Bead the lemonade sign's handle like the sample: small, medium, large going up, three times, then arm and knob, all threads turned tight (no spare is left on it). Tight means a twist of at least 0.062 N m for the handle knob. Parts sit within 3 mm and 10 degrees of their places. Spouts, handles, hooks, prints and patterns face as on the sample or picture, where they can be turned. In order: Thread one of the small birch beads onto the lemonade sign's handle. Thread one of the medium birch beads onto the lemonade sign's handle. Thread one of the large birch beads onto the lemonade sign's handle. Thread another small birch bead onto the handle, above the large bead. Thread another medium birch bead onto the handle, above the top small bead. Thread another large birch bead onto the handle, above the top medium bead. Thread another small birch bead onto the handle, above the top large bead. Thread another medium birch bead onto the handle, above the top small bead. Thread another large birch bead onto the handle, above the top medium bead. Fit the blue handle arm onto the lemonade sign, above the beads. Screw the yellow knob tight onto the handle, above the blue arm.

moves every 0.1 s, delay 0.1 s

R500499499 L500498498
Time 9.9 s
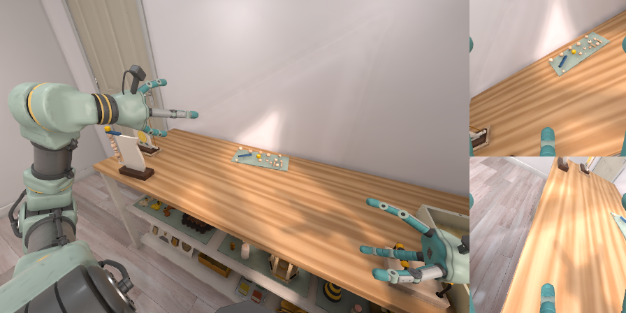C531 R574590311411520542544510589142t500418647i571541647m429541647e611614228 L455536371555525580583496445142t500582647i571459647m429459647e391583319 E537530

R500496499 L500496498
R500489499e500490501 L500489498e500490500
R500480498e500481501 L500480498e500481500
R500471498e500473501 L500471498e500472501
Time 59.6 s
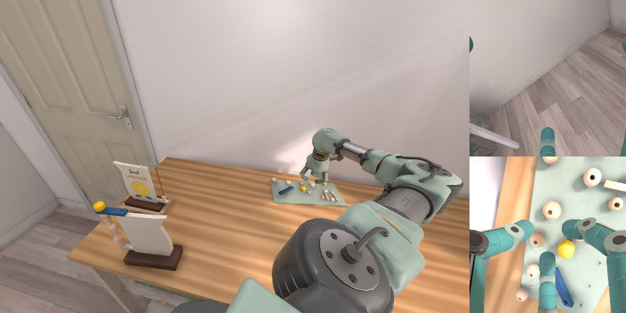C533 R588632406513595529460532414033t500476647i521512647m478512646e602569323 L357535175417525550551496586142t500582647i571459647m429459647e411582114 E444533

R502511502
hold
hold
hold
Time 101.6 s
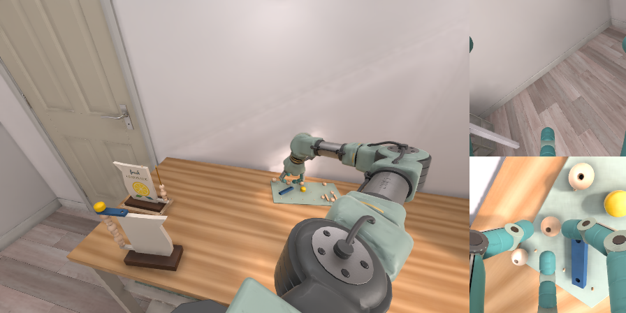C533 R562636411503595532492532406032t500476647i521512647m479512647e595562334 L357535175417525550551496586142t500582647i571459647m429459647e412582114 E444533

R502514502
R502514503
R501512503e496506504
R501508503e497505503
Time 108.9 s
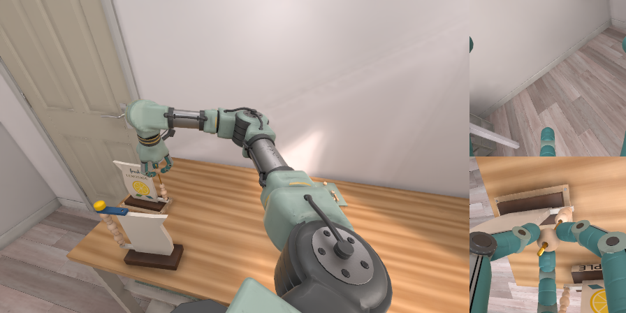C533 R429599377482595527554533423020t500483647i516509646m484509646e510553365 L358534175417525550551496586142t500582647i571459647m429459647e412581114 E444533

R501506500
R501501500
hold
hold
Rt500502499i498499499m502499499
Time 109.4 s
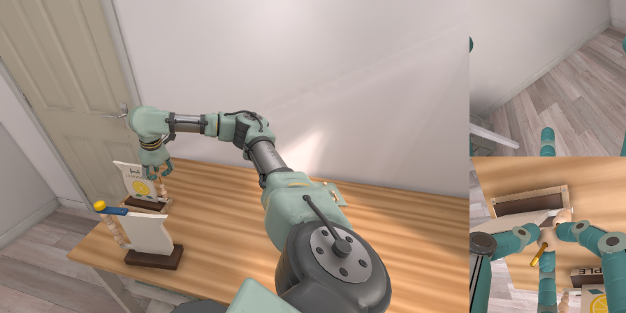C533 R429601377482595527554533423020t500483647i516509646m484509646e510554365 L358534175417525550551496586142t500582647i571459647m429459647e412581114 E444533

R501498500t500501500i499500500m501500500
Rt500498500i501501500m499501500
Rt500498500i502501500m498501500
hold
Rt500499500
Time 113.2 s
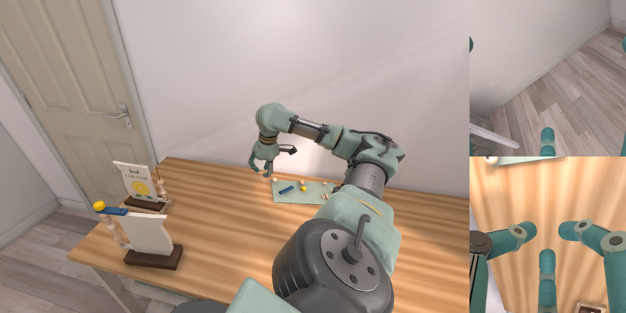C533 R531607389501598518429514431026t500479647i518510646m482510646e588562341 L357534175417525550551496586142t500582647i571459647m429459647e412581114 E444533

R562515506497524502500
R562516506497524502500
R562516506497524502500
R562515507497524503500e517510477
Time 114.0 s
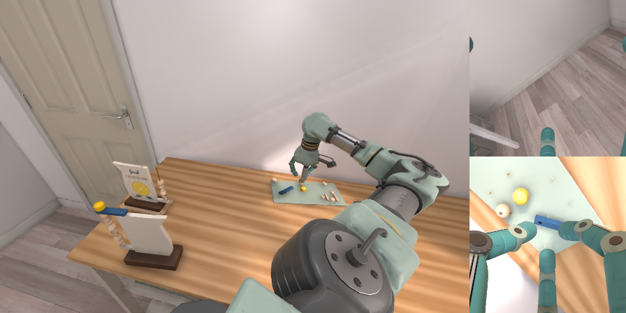C533 R572619394503600509402505478026t500479647i518510646m482510646e600569326 L357535175417525550551496586142t500582647i571459647m429459647e412582114 E444533

R562515506497524502500
R562515506497524502500e501506497
R562516506497524502500e498505503
R560517506497524502500e494508508
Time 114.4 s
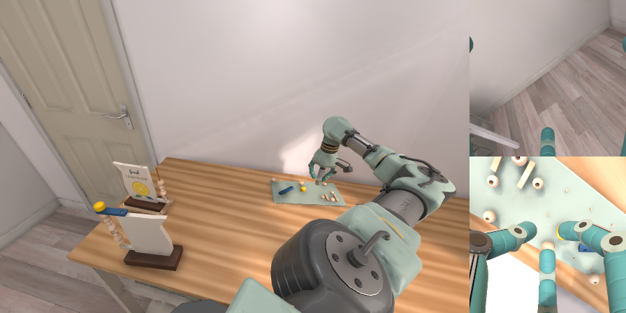C533 R592624396502600504400502506026t500479647i518510646m482510646e601571325 L357535175417525550551496586142t500582647i571459647m429459647e412582114 E444533

R557519506497523502500
R545522505498520502500
R529525502498515501500
R513523501499509500500
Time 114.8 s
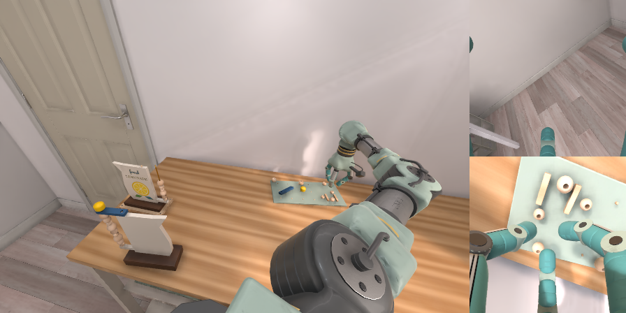C533 R608632398500600500404499529026t500479647i518510646m482510646e597573328 L357535175417525550551496586142t500582647i571459647m429459647e412582114 E444533

R504517500
R501509499
hold
hold
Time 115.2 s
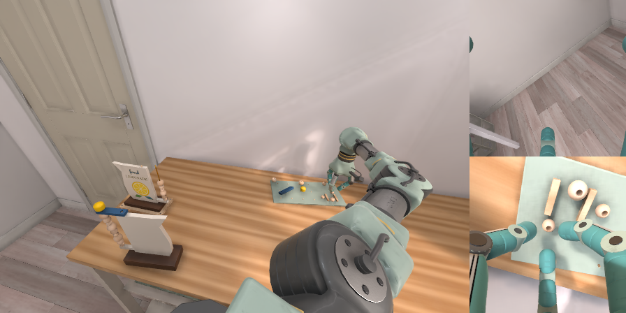C533 R609637398500600500406500533026t500479647i518510646m482510646e596574329 L357535175417525550551496586142t500582647i571459647m429459647e412582114 E444533

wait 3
R500499499
R499499498
hold
hold
R500498499
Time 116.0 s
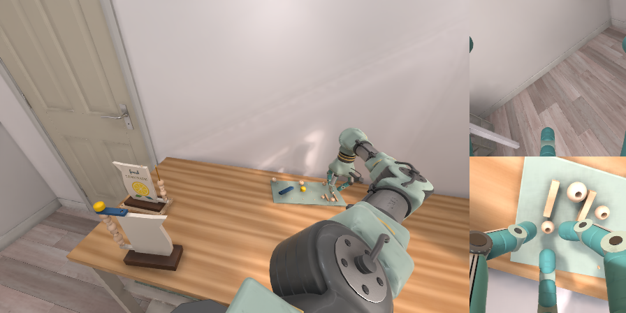C533 R609637398500600500405500533026t500479647i518510646m482510646e597574329 L357535175417525550551496586142t500582647i571459647m429459647e412582114 E444533

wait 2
R501503499
R501508499
R501513499
R501514499
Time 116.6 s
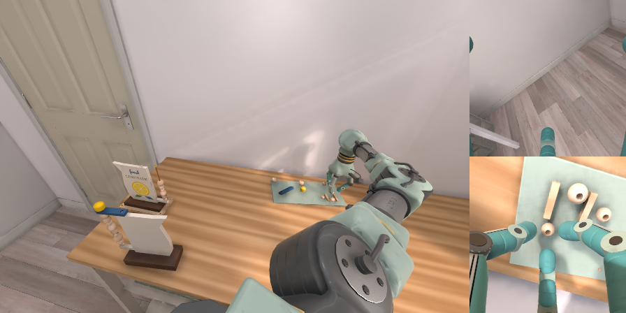C533 R609638398500600500406500533026t500479647i518510646m482510646e597575329 L357535175417525550551496586142t500582647i571459647m429459647e412582114 E444533

R501512499
R501508499
R500504499
hold
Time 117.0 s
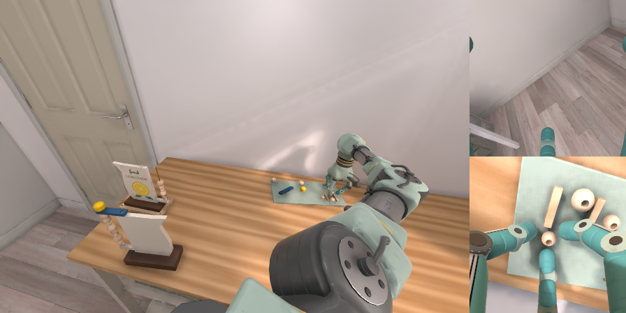C533 R609643398500600500406500533026t500479647i518510646m482510646e596577329 L357535175417525550551496586142t500582647i571459647m429459647e412582114 E444533

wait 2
Rt500504500i497499500m503499500
Rt500505500i496498500m504498500
hold
Rt500505500i496498500m504498500
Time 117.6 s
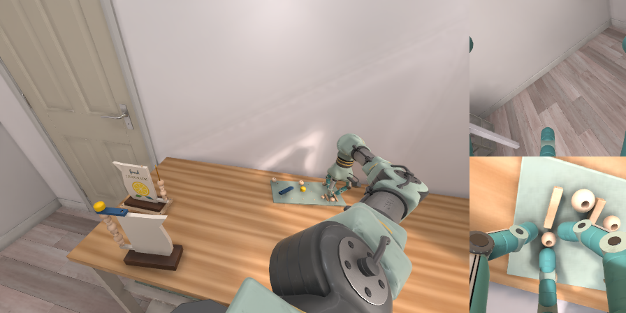C533 R609643398500600500405500533020t500482647i516509646m484509646e596577330 L357535175417525550551496586142t500582647i571459647m429459647e412582114 E444533

Rt500505500i496498500m504498500
Rt500505500i496498500m504498500
Rt500505500i496498500m504498500
Rt500502499i498499499m502499499
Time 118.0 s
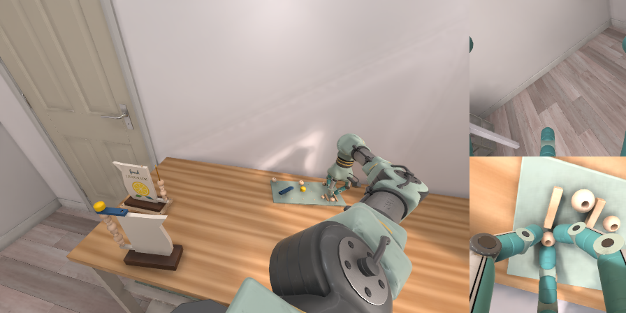C533 R609643398500600500406500533013t500486647i513507647m487507647e596577330 L357535175417525550551496586142t500582647i571459647m429459647e412582114 E444533

R500500500i498498498m503499498
R500494500
R499486500
R495474499500497500500i497499499m502499499
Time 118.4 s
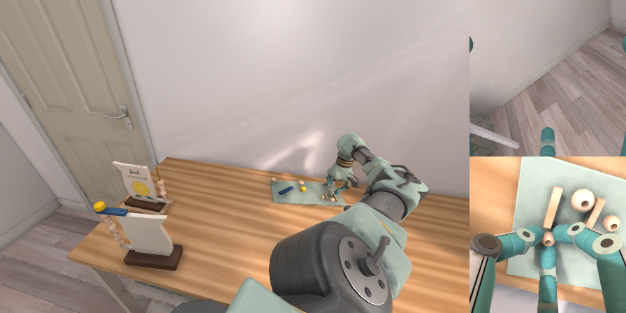C533 R609642398500600500406500533012t500487647i513507646m488507646e596576329 L357535175417525550551496586142t500582647i571459647m429459647e412582114 E444533

R487465497500493500500
R469464495500487500500e508491491
R451467493500483500500
R438472492500480500500
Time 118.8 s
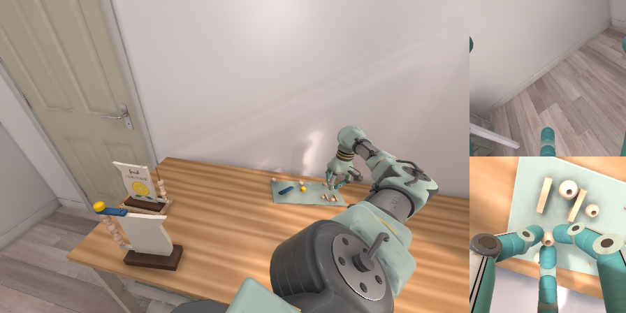C533 R603632397500600500403500524012t500487647i512507646m488507646e599573327 L357535175417525550551496586142t500582647i571459647m429459647e412582114 E444533

R433475491500479500500
R431478491500479501500
R430478491500479501500e495490509
R430478491500479501500e490491516
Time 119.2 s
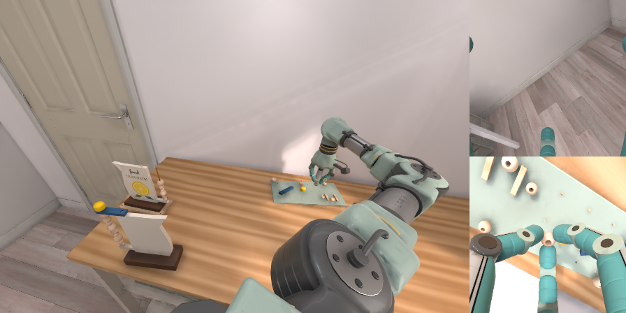C533 R581624395500600501400500500012t500487647i512507646m488507646e599569327 L357535175417525550551496586142t500582647i571459647m429459647e412582114 E444533

R431478491499479500500e487489519
R431478491499479500500e484488522
R431478492500479500500e481488524
R431478492500479501500e477489527
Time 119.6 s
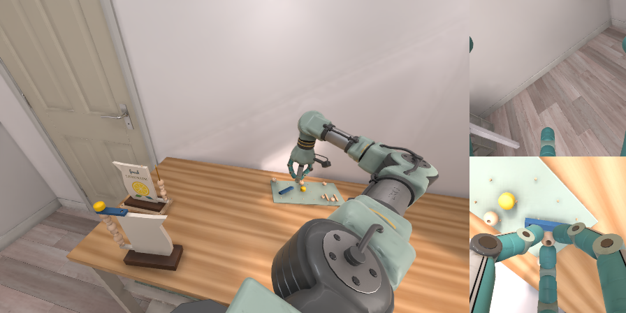C533 R560618392501600500402501479012t500487647i512507646m488507646e596566332 L357535175417525550551496586142t500582647i571459647m429459647e412582114 E444533

R431477492500479501500
R431478491500479501500
R431478491500479500500
R431478491500479500500
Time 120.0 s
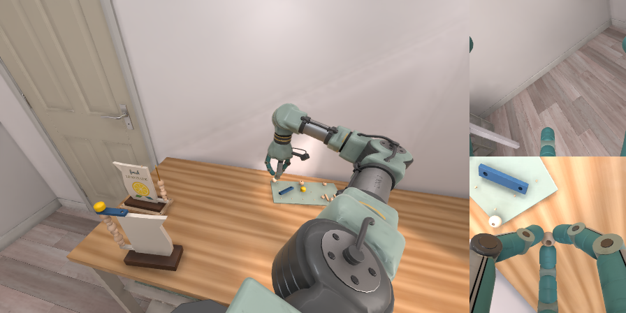C533 R534610390500600501411500454012t500487647i512507646m488507646e585561344 L357535175417525550551496586142t500582647i571459647m429459647e412582114 E444533

R431478491499479500500
R431477491499479500500
R431477491500479501500
R431478491500479501500
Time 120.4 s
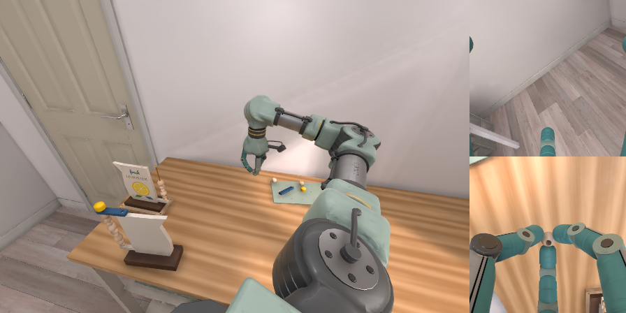C533 R514604387500600500423501436012t500487647i512507646m488507646e574557352 L357535175417525550551496586142t500582647i571459647m429459647e412582114 E444533

R431478491500479501500
R431478492500479500500
R431477491500479500500e437483519
R431477492500479500500e435481515
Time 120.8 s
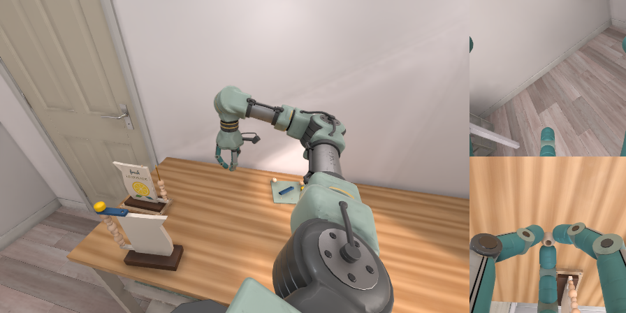C533 R488596384500600500444500417012t500487647i512507646m488507646e550552362 L357535175417525550551496586142t500582647i571459647m429459647e412582114 E444533

R432477491500479501500
R432477492501479501500
R432478491501479501500
R431478491501479500500t500502499m501498499
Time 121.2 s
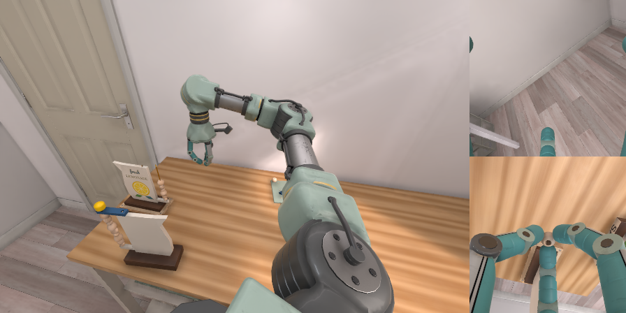C533 R465589382500600500465500406012t500487647i512507646m488507646e529545365 L358535175417525550551496586142t500582647i571459647m429459647e412582114 E444533

R431479491500479500500
R432482492500480500500
R435486492500481501500
R447494493500485501500
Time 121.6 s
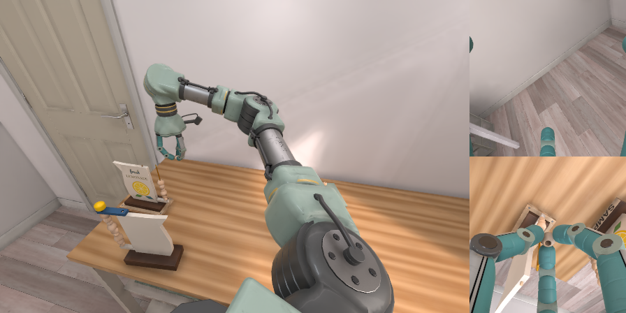C533 R442582379500600500488500401012t500487647i512507646m487507646e505541362 L358535175417525550551496586142t500582647i571459647m429459647e413582114 E444533

R461501494501489501500
R478506497
R491506499
R498504500500499500500i499498499m503500499
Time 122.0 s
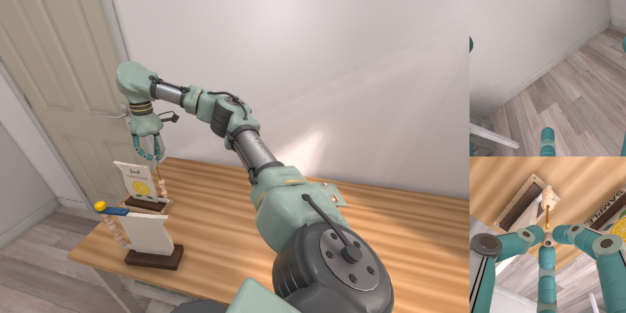C533 R429583377500600501501501400012t500487647i512507646m487507646e495543359 L358535175417525550551496586142t500582647i571459647m429459647e413582114 E444533

hold
hold
hold
hold
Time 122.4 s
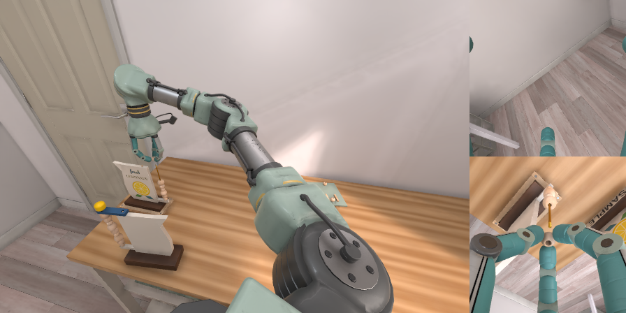C533 R429584377500600500501500400012t500487646i513507646m488508646e494543359 L358535175417525550551496586142t500582647i571459647m429459647e413582114 E444533

hold
hold
R503499501
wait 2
Ri497499498m502498499
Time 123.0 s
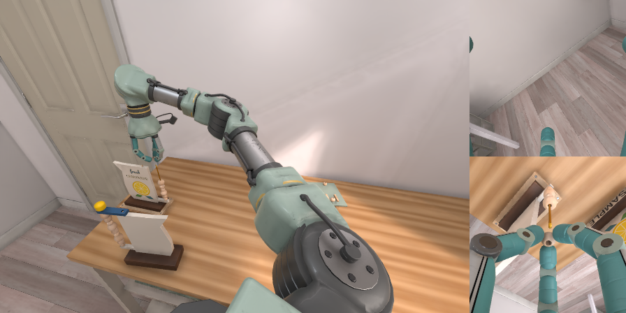C533 R429584377500600500501500400012t500487646i513507646m488508646e495543359 L358535175417525550551496586142t500582647i571459647m429459647e413582114 E444533

hold
hold
R502503499
R502507498
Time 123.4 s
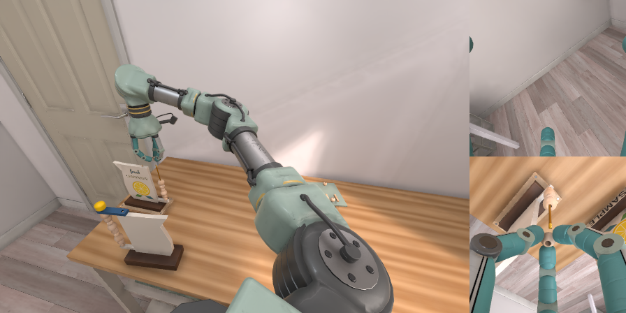C533 R429584377500600500501500400012t500487646i512507646m487507646e495543359 L358535175417525550551496586142t500582647i571459647m429459647e413582114 E444533

R502510498
R502509498500500501500
R502509499
R501509499
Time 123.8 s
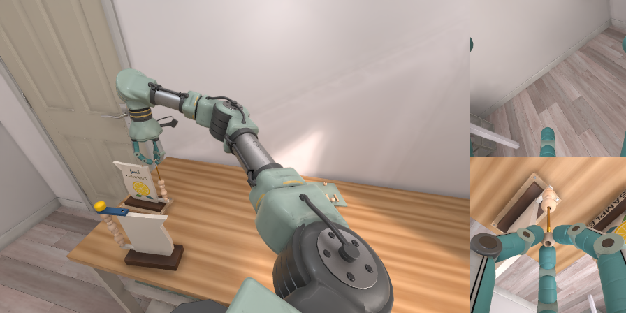C533 R429587377500600500501500400012t500487646i512507646m487507646e496545360 L358535175417525550551496586142t500582647i571459647m429459647e413582114 E444533

R501513500
R501516500
R501521500i498499500m503499499
R501524499
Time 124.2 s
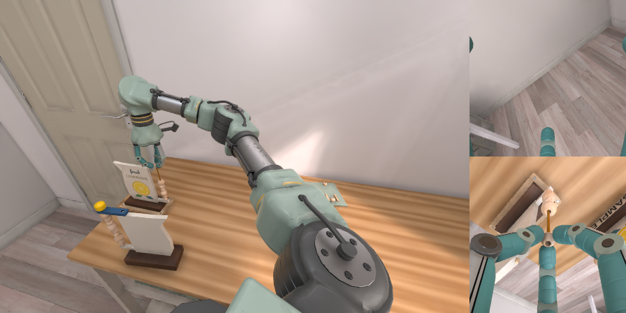C533 R429592377500600500501500400012t500487646i512507646m487507646e497549361 L358535175417525550551496586142t500582647i571459647m429459647e413582114 E444533

R502524500
R502521500
R502513500
hold
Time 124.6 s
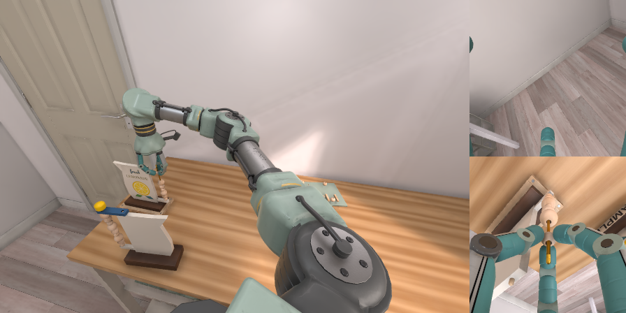C533 R429600377500600500501500400012t500487646i512508647m488507646e497554361 L358535175417525550551496586142t500582647i571459647m429459647e413582114 E444533

hold
hold
Ri498498499m502499499
R501498500t500501500i499499500m501500500
